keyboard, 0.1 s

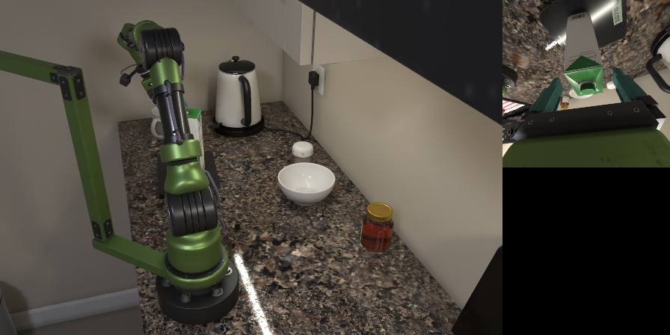R -202 550 1195, 43 90 -3, 8 0 100, 94. Camera 763, -1 52 86, 100 1 0

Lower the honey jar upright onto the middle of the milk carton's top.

> a3 r13 s4
